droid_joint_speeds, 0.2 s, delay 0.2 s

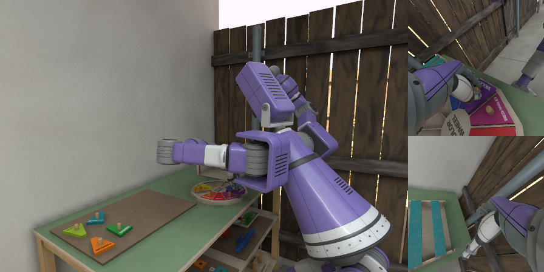R joints 168 62 -80 85 -105 115 -138, 474 -409 436, 0 0 -100, 87 -50 0, 96, tips 15 -12 123, 21 106 124, 4 106 125, -13 107 122. L joints 127 34 -102 116 116 -47 -33, 358 -35 53, -16 -2 -99, 24 97 -6, 7, tips 15 -38 124, 24 -60 126, 6 -60 125, -10 -40 64. Torso joints 300. Base. Camera -342 800 469, 74 -66 -14, -67 -74 -2

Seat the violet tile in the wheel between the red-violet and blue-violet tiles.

[0.00, 0.00, 0.00, 0.00, 0.00, 0.00, 0.00, 0.00, 0.000, 0.000, 0.000, 0.000, 0.000, 0.000, 0.000, 0.000, 0.000, 0.000, 0.000, 0.000, 0.00, 0.01, -0.01, -0.01, -0.03, 0.00, -0.02, 1.00, 0.000, 0.000, 0.000, 0.000, 0.000, 0.000, 0.000, 0.000, 0.000, 0.000, 0.000, 0.000, 0.000, 0.000, 0.000, 0.00]
